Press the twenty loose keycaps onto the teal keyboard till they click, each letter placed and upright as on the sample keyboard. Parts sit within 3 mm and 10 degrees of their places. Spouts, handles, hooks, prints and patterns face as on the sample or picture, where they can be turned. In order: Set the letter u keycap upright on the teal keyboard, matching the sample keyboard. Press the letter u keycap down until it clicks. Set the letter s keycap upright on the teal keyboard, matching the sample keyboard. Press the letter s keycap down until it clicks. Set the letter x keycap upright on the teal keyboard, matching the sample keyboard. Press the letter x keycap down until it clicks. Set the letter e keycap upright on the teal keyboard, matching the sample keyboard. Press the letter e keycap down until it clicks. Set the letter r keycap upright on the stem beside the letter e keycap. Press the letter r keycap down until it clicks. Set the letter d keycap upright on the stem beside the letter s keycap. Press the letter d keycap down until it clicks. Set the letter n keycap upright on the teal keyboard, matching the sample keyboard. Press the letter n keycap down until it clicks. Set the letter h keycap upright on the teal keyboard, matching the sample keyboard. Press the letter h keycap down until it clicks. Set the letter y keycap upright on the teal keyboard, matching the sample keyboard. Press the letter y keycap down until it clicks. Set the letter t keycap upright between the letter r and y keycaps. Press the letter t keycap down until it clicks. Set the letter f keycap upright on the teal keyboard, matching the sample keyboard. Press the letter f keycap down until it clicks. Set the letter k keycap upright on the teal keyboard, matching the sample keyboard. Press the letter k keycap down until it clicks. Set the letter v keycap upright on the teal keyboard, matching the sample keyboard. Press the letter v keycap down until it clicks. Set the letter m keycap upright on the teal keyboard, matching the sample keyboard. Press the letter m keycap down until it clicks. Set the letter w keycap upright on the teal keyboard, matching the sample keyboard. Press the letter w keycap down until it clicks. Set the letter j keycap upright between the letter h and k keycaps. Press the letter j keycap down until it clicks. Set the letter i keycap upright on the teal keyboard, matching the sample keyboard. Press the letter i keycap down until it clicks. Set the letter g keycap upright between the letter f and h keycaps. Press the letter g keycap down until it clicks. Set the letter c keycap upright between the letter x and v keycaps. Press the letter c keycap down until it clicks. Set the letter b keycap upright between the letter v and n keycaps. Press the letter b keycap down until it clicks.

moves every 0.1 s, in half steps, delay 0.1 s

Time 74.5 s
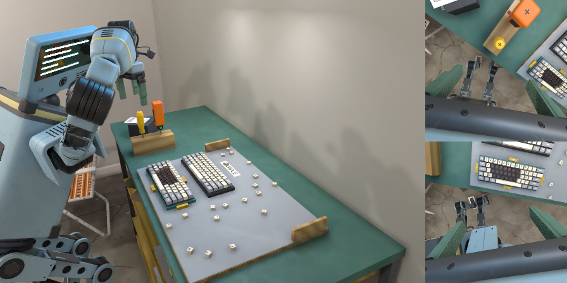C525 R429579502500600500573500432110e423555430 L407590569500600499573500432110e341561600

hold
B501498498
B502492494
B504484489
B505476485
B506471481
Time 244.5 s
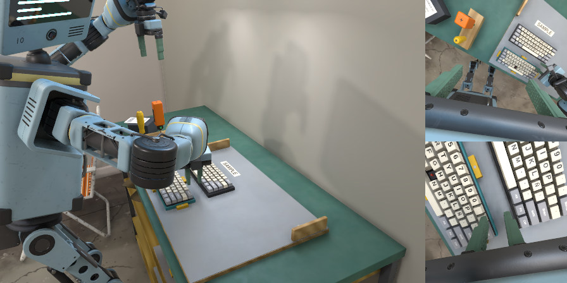C525 R479648477494599516597502524028e463581398 L441553546500600499565499424110e379532577

R610502433500512496500
R610500433500510496500
R610502433500510496500
R608502434500510496500
R608502434499510494500
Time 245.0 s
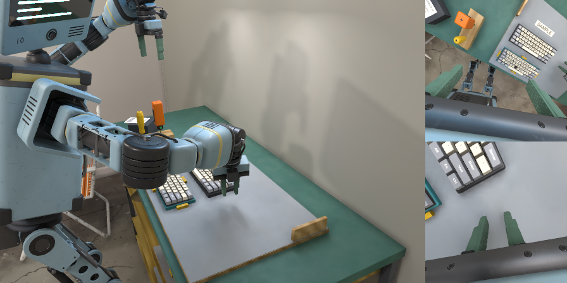C525 R509648458499599517599498514028e459578393 L441553546500600499565499424110e379532577

R609500436499510494500
R611500435500512496500e523510531
R605500440502510495500
R600500444499510494500
R587502450498508495500
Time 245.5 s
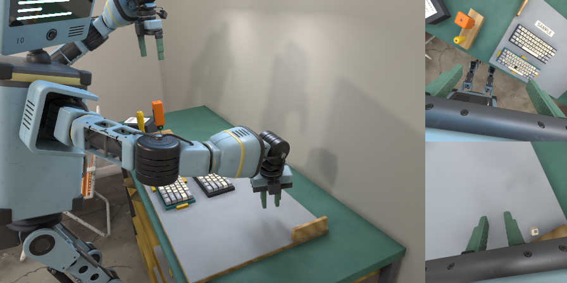C525 R538648440505598517600494505028e464581400 L441553546500600499565499424110e379532577

R575500457500506496500
R565500464500506496500
R552500474498506496500
R535500484
R517498494
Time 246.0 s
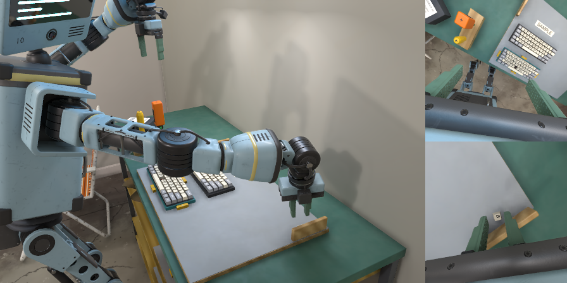C525 R556648428509598517600491499028e474585420 L441553547500600499565499424110e379532577

hold
hold
R498510501
R497522499500496500500
R496532500499492503500
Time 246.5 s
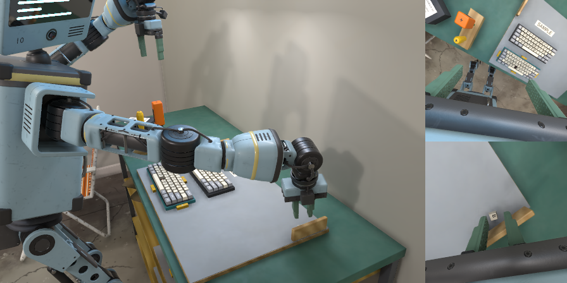C525 R556649428509598516600491499028e475585421 L441553546500600499565499424110e379532577

R495538502500492504500
R495534504500492504500
R496524502
R498510501
R499504498
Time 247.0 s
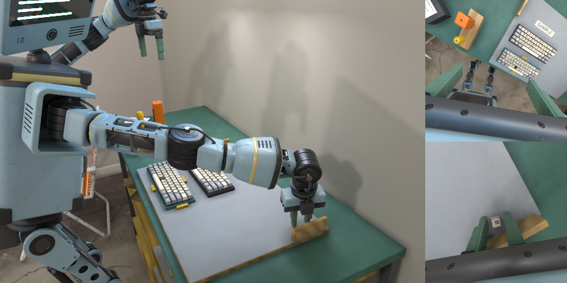C525 R555657428506599516600493505028e477589431 L441553547500600499565499424110e379532577

R500500500500498500500
R500500500
hold
hold
R500500500500500500482
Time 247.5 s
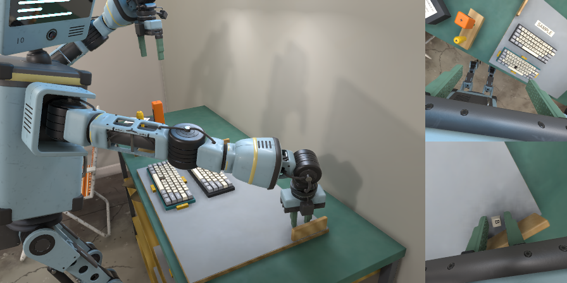C525 R555657428506599516600493506028e477589432 L441553547500600499565499424110e379532577

hold
hold
hold
hold
R494498505500500500496
R484494509500500500504
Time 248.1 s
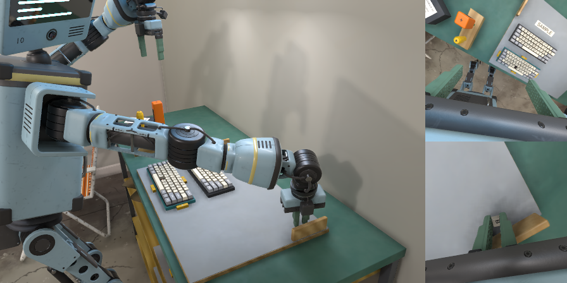C525 R555657428506598516600493506014e477589432 L441553547500600499565499424110e379532577

R477490508
R472486515501498502500
R460480522501496502500
R451476528501496502500
R442474533501496502500
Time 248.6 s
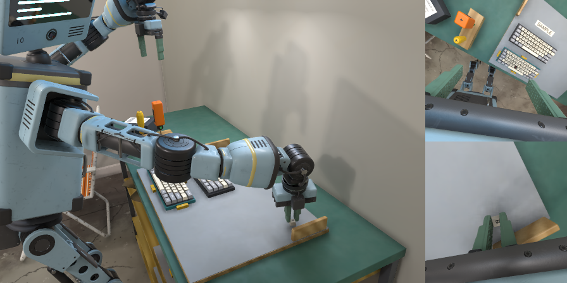C525 R548654433505599516600494507014e471587412 L441553547500600499565499424110e379532577

R428474541501494502500
R416472551501492502500
R402476559501492502500
R394484563501490502500
R388492568499490503500
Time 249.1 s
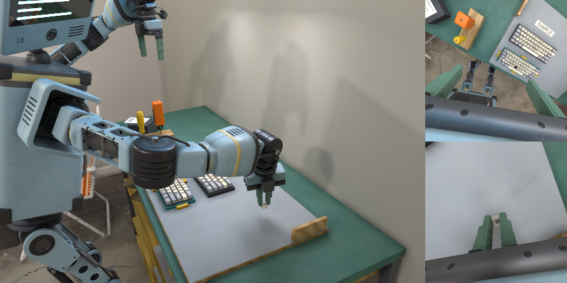C525 R528647445504599517599494513014e462580397 L441553547500600499565499424110e379532577

R387498571499490503500
R389500570501490502500
R391500569501490502500
R389500570501490502500
R387500571501490502500
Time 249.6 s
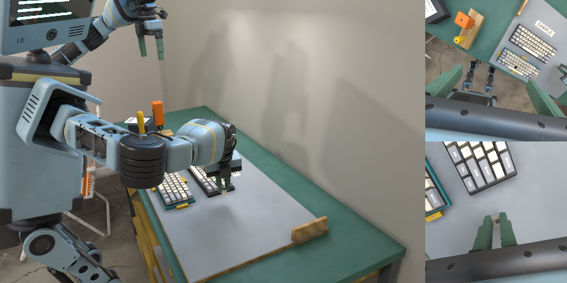C525 R498646465501599516597495522014e458577392 L441553547500600499565499424110e379532577

R388500568501490502500
R390500567501490502500e525522535
R391500569501490502500e533526549
R391500569501490502500e537536562
R399506563499492503500e537544569
